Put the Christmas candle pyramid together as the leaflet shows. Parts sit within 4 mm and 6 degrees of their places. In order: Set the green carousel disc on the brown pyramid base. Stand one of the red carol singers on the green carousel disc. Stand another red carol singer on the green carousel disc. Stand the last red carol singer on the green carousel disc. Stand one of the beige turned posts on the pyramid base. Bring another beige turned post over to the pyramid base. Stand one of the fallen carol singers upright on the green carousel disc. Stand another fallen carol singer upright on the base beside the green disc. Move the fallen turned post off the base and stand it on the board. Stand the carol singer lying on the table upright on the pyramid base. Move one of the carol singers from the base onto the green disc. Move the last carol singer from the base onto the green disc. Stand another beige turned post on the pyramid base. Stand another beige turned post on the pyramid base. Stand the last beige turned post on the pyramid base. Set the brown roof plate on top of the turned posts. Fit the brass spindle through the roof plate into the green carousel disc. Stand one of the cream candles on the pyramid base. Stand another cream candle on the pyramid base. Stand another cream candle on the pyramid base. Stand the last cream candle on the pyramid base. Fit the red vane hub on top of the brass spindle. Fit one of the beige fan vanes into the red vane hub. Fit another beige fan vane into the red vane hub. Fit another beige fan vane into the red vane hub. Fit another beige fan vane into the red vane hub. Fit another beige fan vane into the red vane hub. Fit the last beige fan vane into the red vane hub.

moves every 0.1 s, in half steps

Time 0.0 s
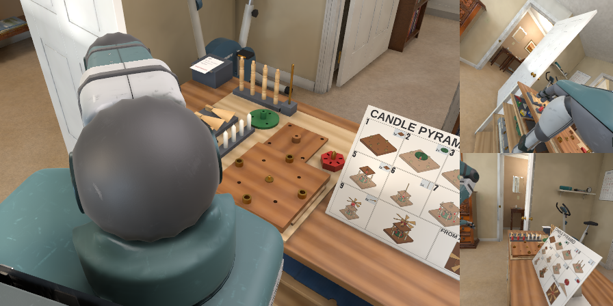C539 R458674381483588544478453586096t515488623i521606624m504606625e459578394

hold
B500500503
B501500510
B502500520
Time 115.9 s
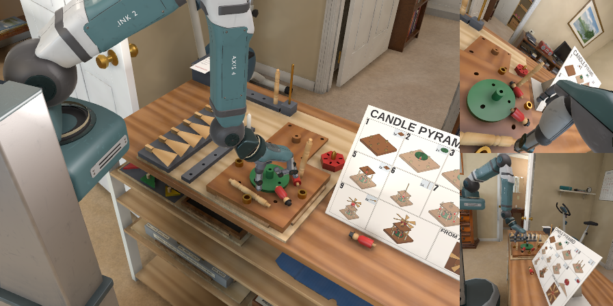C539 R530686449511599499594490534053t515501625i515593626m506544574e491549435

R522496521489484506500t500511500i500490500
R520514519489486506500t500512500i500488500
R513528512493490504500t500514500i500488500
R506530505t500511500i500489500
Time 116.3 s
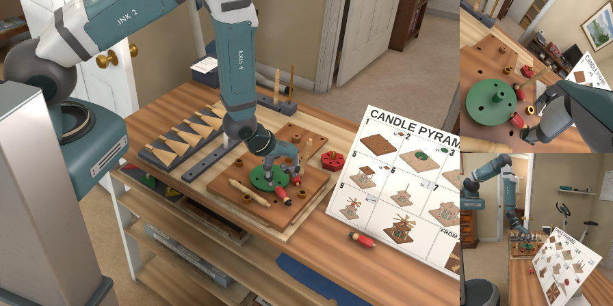C539 R533688453508599493590496543032t515515625i515580625m506544574e491550436

R500524503t500509500i500489500
R499514501t500500499i500496500
R500508500t500501500i500496500
Rt500502499i500497499
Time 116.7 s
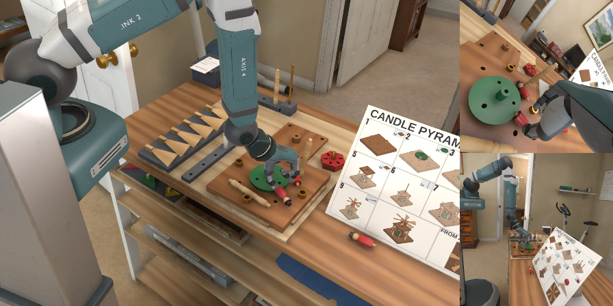C539 R534692453507599492590497543022t515521624i515572626m506544574e493553437

R500500500t500508499i500491498m500500498
Rt500501500i500498500m501500500
Rt500505499i500494499m500500499
Rt500500501i500501500m500500501
Rt500499501i500502501
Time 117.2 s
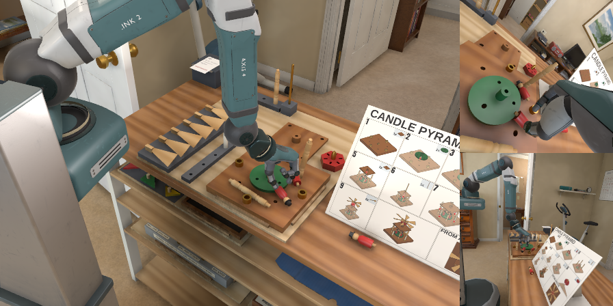C539 R534692453507599492590496543013t515527624i516565624m506543573e493553437

Rm500500501
hold
R500502500
R500516500
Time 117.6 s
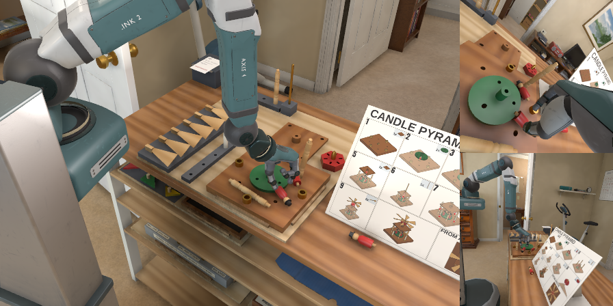C539 R534692453508599493590496543017t515525625i516569626m506543574e493553437

R500532500
R500534500
R503526500
R500520500
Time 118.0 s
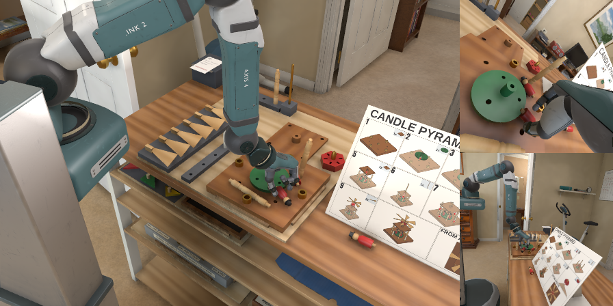C539 R534698453507599492590497543017t515525625i516569626m506543574e495559438

R499518499
R500512500
hold
R500502500
hold
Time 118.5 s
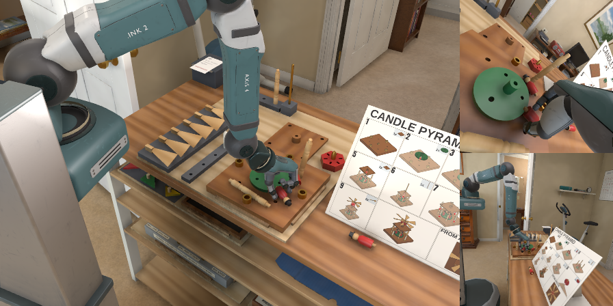C539 R534701453507599492590496543017t515525625i516569626m506543574e496561438

hold
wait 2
Rt500507500i500494500
hold
Rt500507500i500493500
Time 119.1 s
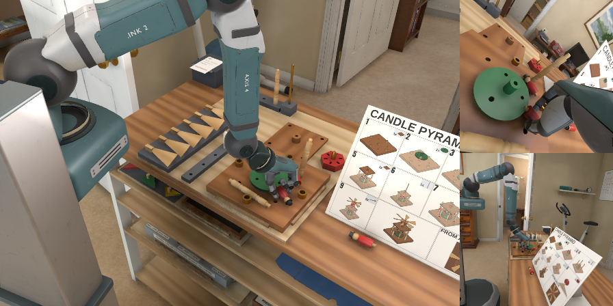C539 R534701453507599492590496543009t515530625i516565626m506543574e496561438

Rt500506500i500493500
Rt500504499i500495499
Rt501507497i501492497m500500498
Rt501510496i502490496m500500497
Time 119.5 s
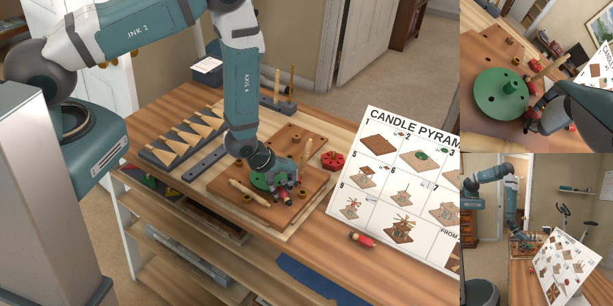C539 R534701453507599492590496543008t515530625i515563626m506544573e496561438

hold
Rt500512497i501490497m500500497
Rm500500497
Rm500500497
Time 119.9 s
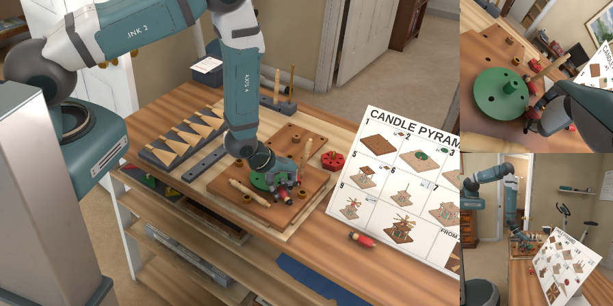C539 R534701453507599492590496543007t515531624i515563625m506544569e496561438

hold
Rt502510497i502489497m500500497
R500494500
R500482500
R500474500t501510498m500500497
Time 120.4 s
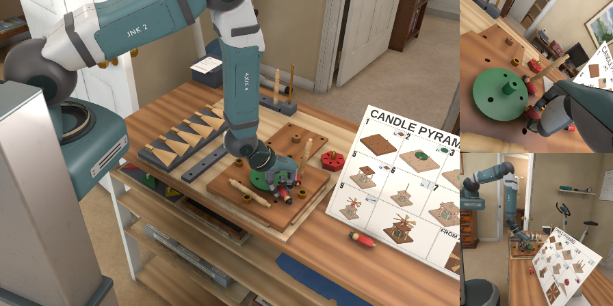C539 R534699453507599492590497543007t515531624i516563626m506544566e496560438

R500472500
R500478500
R500488500m500501498
R500496500
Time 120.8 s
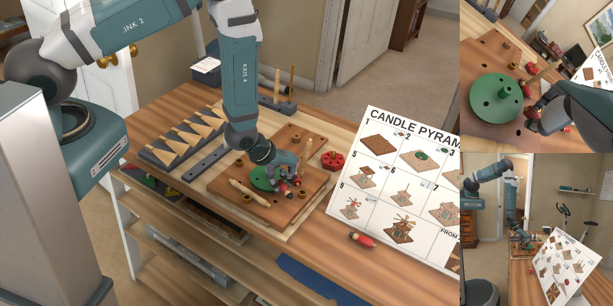C539 R534695453508599493590496543007t515531625i516562626m507544564e494556437

hold
hold
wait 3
R500474500
R500452497
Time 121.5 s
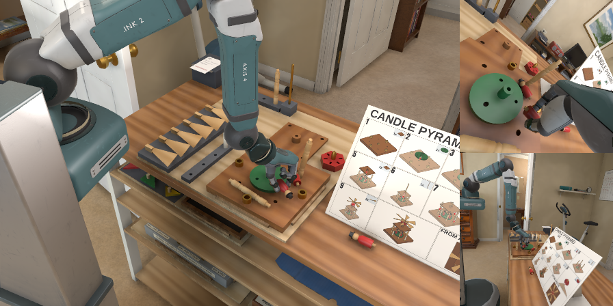C539 R534693453507599492590497543008t515531625i516562626m507545562e494554437

R502446486500502500500
R503462473500506500500
R507494463500508500500
R509528459500510500500
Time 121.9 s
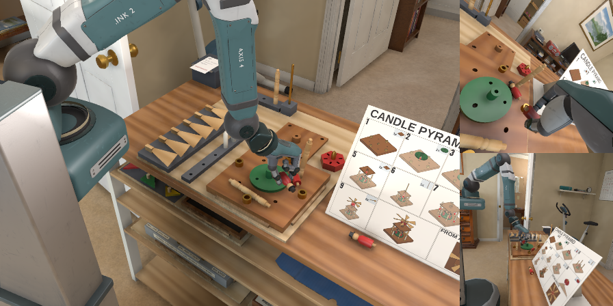C539 R534686449508599492592496540008t515531625i516562626m507545562e491547433

R506556470
R504562484500504500500
R501548493
R500528497
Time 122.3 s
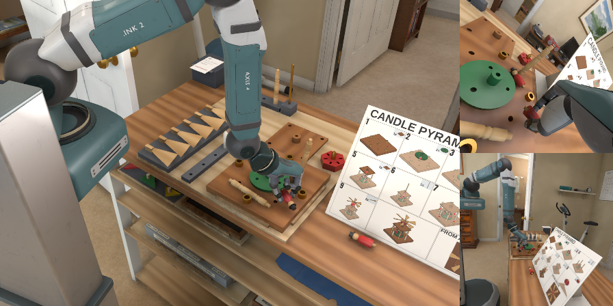C539 R535697444507599492593497537008t515531625i516562626m507545562e496557432

R500512500
R500506500
hold
hold
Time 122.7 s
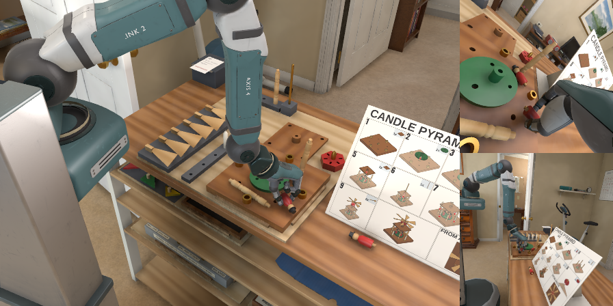C539 R535699444507599492593496537008t515531625i516562626m507545562e497559432

hold
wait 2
R500510500
R499518499501502501500
R500514497510514504500
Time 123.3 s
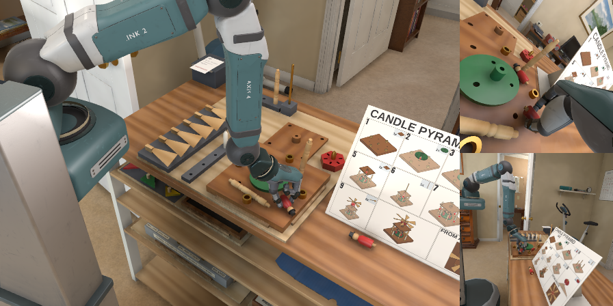C539 R535701444506600493594497535008t515531625i516562626m507545562e498561432

R501504496520528505500
R501500496527536506500
R500500494527538506500
R500502494527536503500
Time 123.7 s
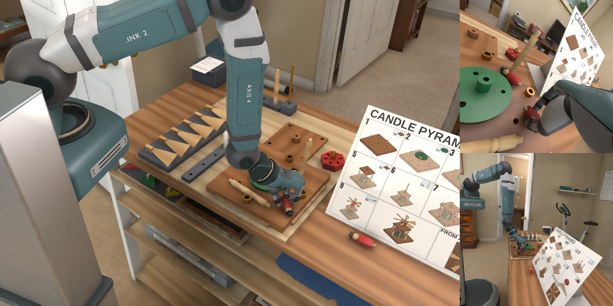C539 R535701444502599510599497510008t515531625i516562626m507545562e499562431

R500502494527536501500
R500500494528536499500
R497500494530536498500
R496502493531534496500
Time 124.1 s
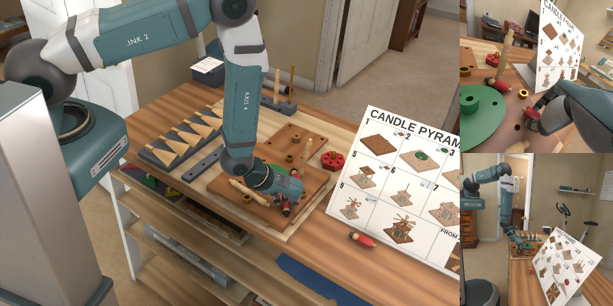C539 R535701444508595529599497484008t515531625i516562626m507545562e500564429

R496504493531534493500
R497504494532532492500
R496504496535532489500
R496504496535530486500
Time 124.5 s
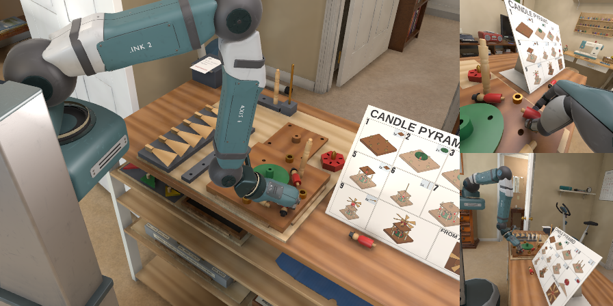C539 R535701443523585547592497461007t515531625i516562625m507545562e501570428

R493506496538528483500
R493506496538526480500
R494506495536524479500t500506498
R496504496525514485500
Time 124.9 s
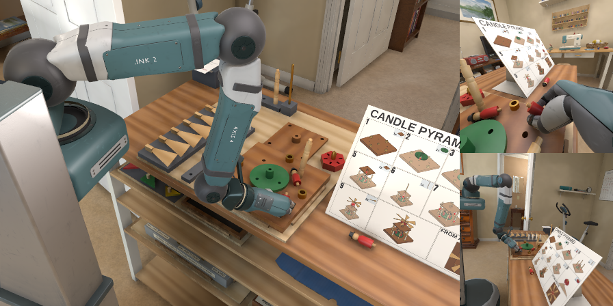C539 R535702443542567561583498444000t516540622i517553623m507545562e503581428

R499502499511506491500
R500500500503502497500t500499500i500501500
Rm500500501
Rm500500502
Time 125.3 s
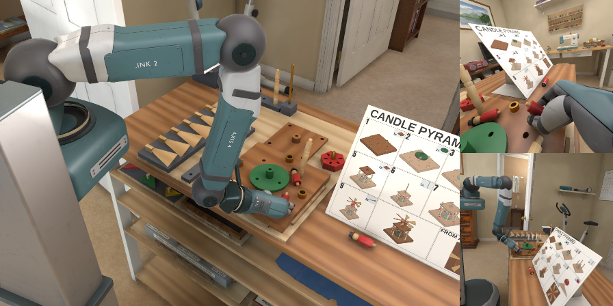C539 R535702443545564562582498443000t516539622i517554623m507545563e504584428

Rt500498501i499502501m500500503
Rm500499503
Rm500499503
hold
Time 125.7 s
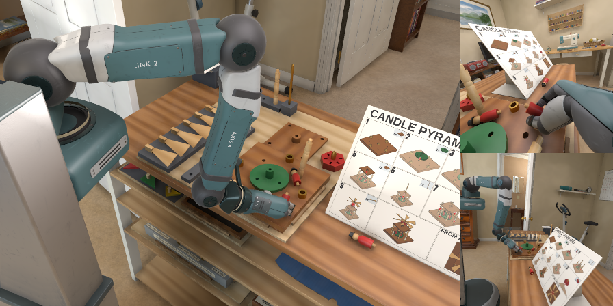C539 R535702443545565562582498443000t516537623i516556624m507544566e504584428

Rm500500502
hold
Rt500498500i500503500m500500502
Rt500492501i499508501m500500505
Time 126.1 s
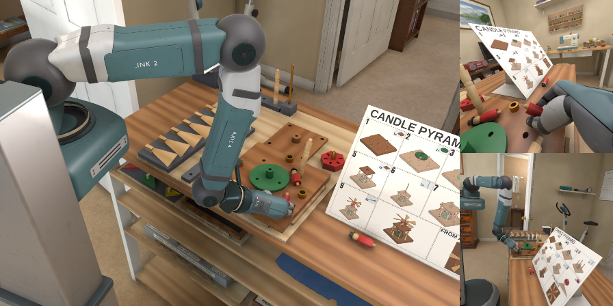C539 R535702443545565562582498443000t515536624i516558624m507544568e504584428

Rt500489501i499512501m500500505
Rt500490501m499500505
hold
hold
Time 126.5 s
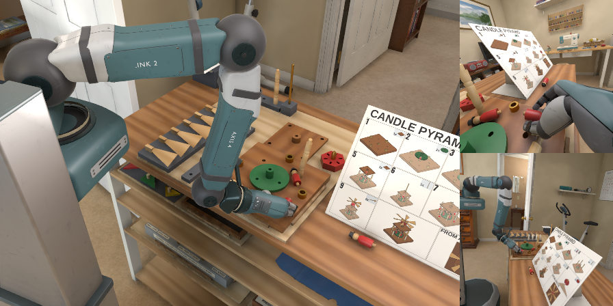C539 R535702443545565562582498443016t515525625i515568625m506544574e504584428

Rm500500501
hold
Rm500500501
Rm500500501
hold
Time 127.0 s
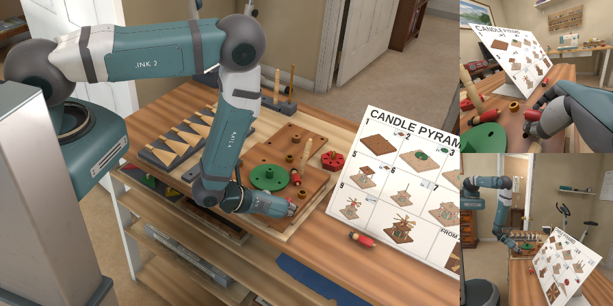C539 R535702443545565562582498443017t515524625i515569625m506544574e504584428

hold
hold
hold
R501500499502502504500
R506500497503504508500
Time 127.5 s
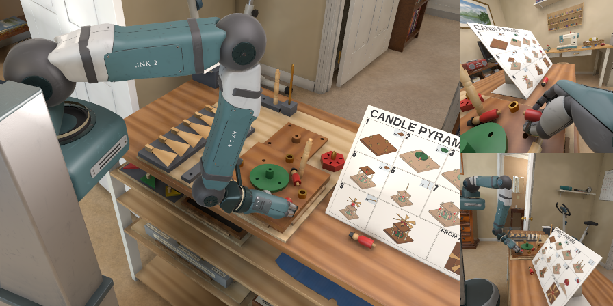C539 R535702443544565562582500443017t515524625i515569625m506544575e504584428

R506500497502502507500
R504500498500502506500
hold
hold
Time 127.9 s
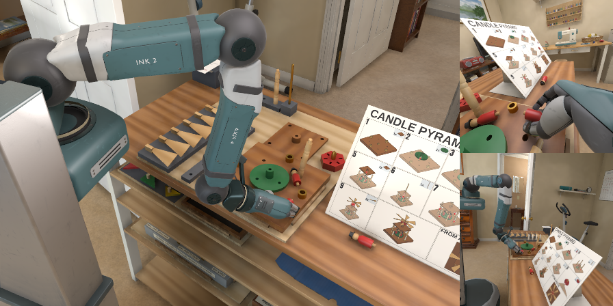C539 R535702443542566562581503442017t515524625i515569625m506544575e504582428

hold
hold
hold
Rt500506500i500496500
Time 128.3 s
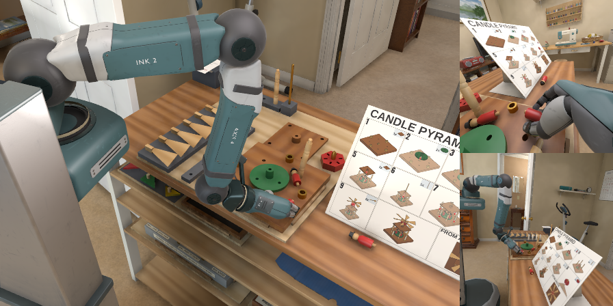C539 R535702443542566562581503442017t515525625i515569625m506544575e504582428

hold
Rt500506500i500496500
Rt500505500i500496500
Rt500505500i500496500
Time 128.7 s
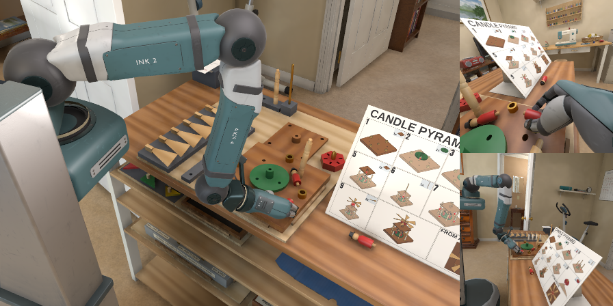C539 R535702443542566562581503442009t515531625i515565626m506544575e504582428

Rt500503499i500497499m500500499
Rt500507498i501494498m500500497
Rt500509497i501491497
Ri501492498m500500497
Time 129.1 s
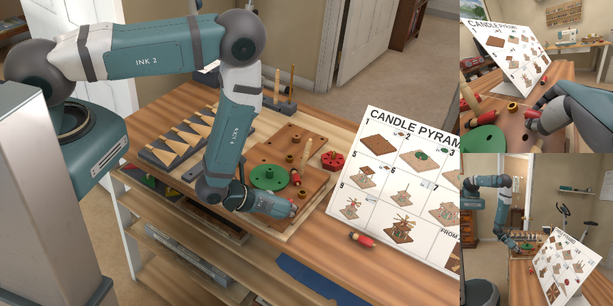C539 R535702443542566562581503442007t515532625i515564625m506544572e504582428

Rt501509497i501491498m500500497
Rm500500497
Rm500500497
Rm500500497
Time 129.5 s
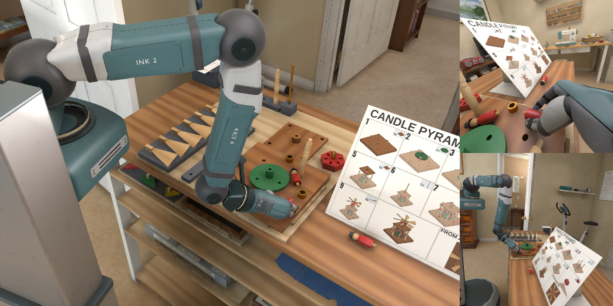C539 R535702443542566562581503442007t515532624i515564625m506544569e504582428

R500494500
R500482500m500500497
R500474500
R500472500m500500497
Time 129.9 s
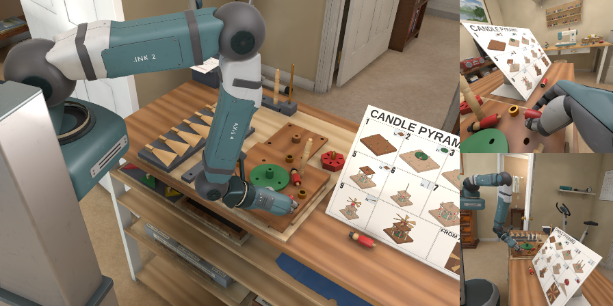C539 R535698442542566562581503442007t515532624i515564625m506544566e503579428

R499478501
R500486500
Rm500501498
hold
hold
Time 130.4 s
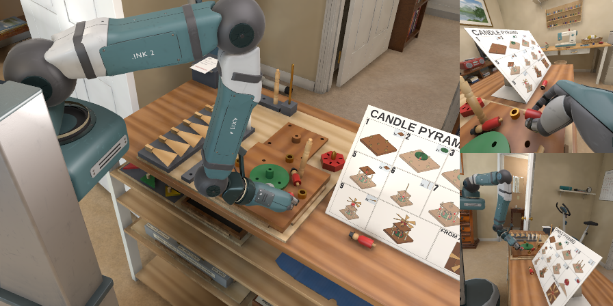C539 R535696442542566562581503442007t515532624i515564625m506545562e503575427

hold
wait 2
R500476500
R499452501499498499500
R497442506489492498500
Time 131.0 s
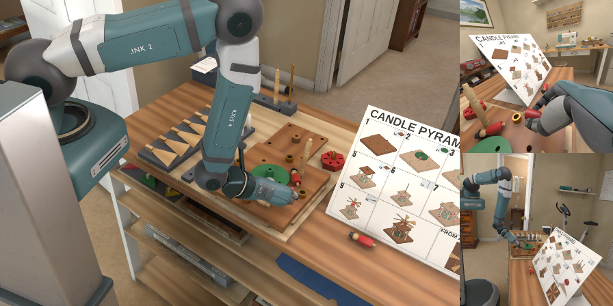C539 R535690442542567562582502442007t515532624i515564625m506545562e502571427

R495446511479484496500
R495454514473478497500
R493464516470476497500
R493470516469474495500
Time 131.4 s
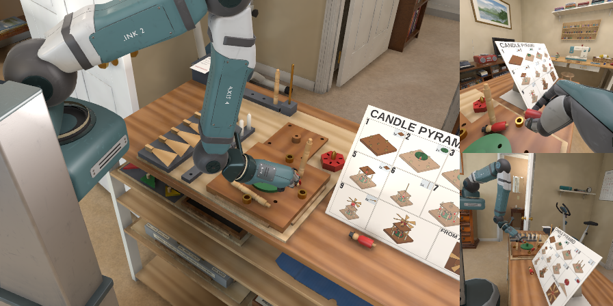C539 R534681445535577553589489457007t515532624i515564625m506545562e498559428

R493474519470474494500
R492476517470474494500
R492478517472474495500
R491480519472474495500
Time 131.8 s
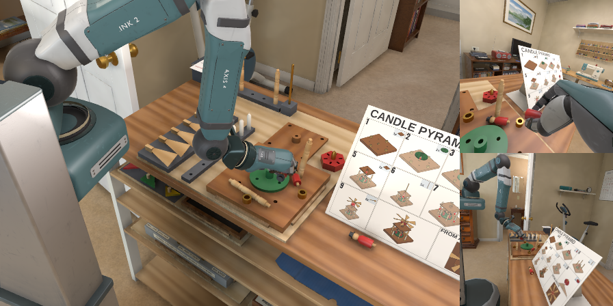C539 R532677447530586541595478477007t515532624i515564625m506545562e494552430

R489482520472474495500
R489486520472474495500
R489488520473474494500
R488490522473472494500
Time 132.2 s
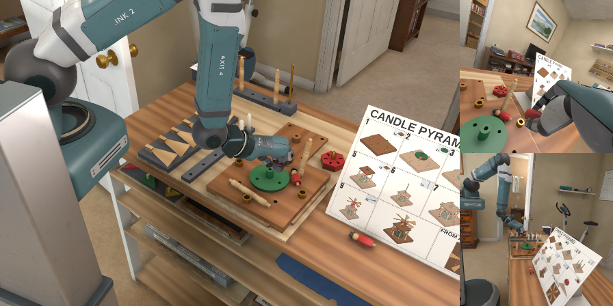C539 R530674451527592528596472500007t515532624i515564625m506545562e491547433

R487492523471472492500
R485494524471472492500
R485496524474472492500
R485500524474472492500
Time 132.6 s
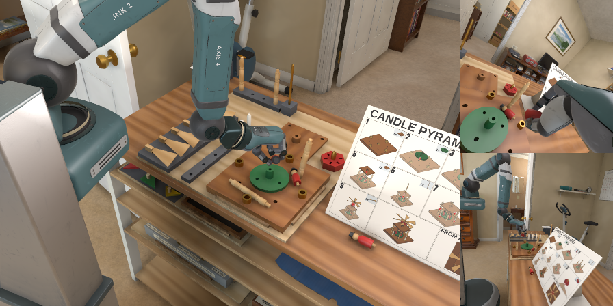C539 R527673455528595515592469525007t515532624i515564625m506545562e488544436

R484502523474472492500
R484504523474472492500
R484506523474472492500
R485508522473472491500
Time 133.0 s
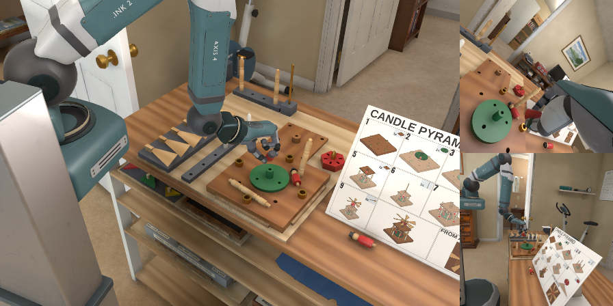C539 R524674459532595503583471548007t515532624i515564625m506545562e486544440

R486510520474472489500
R488512519474472489500
R486516517474472489500t500508498i501490497
R486518517474472489500
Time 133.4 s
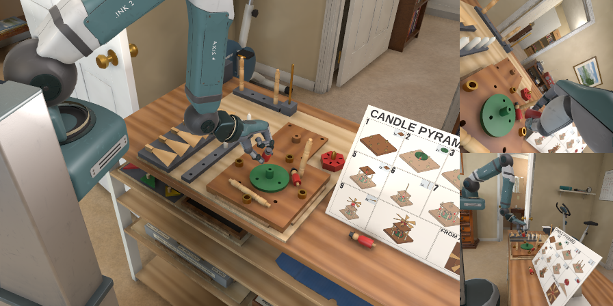C539 R521677462540591492569476569007t515532624i515564625m506545562e486546444

R488518516474472489500
R489520514474472489500
R489522514476472488500
R489524514476472488500
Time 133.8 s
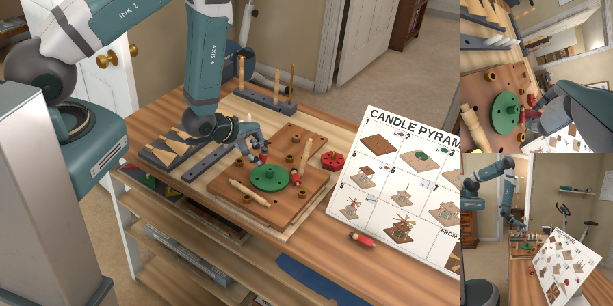C539 R520681465549586485552485584008t515532624i515564625m506545562e486549448

R489526512476472488500
R489528512476472488500
R489532512476472488500
R490538510477474489500
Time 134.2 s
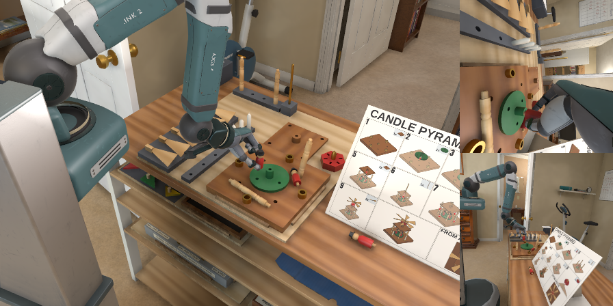C539 R518687467560577480533498594008t515532624i515564625m506545562e487555453

R492542509480478489500
R495540506488486492500
R496532502
R499520501
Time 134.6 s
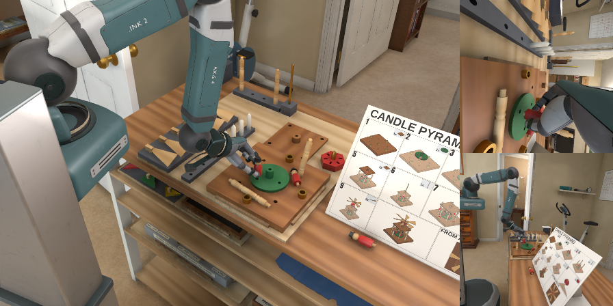C539 R517694468565573480526504597008t515532624i515564625m506545562e489564456

R500510500
hold
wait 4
R500502500
R500504503
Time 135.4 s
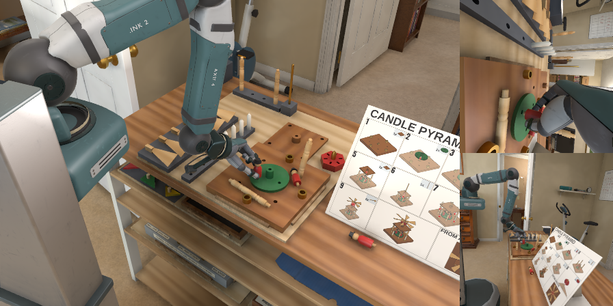C539 R517695468565573480526503597008t515532624i515564625m506545562e489565456

R500506503
R500506500
R499506499
hold
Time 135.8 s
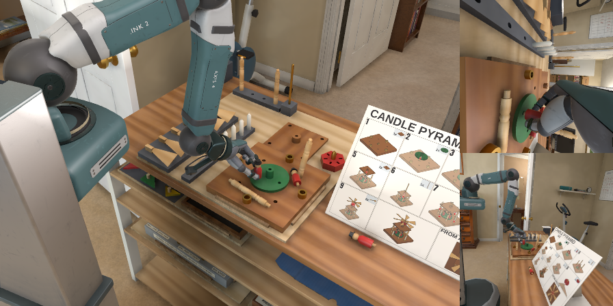C539 R517696468565573480526503597008t515532624i515564625m506545562e490567457

R500504500
hold
hold
hold
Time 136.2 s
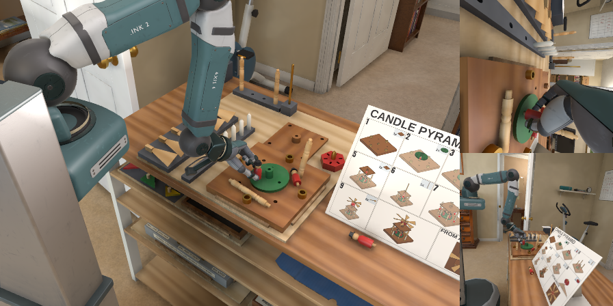C539 R517697468565573480526503597008t515532624i515564625m506545562e490567457

hold
hold
hold
R500498500
hold
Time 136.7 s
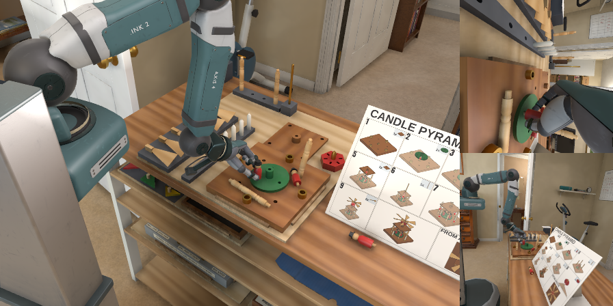C539 R517697468565573480526503597008t515532624i515564625m506545562e490567457

R499498499
hold
R499502499
hold
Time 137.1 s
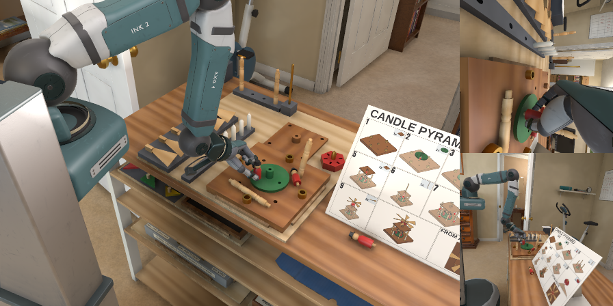C539 R517697468565573480526503597008t515532624i515564625m506545562e490567457

hold
hold
hold
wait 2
R500502500
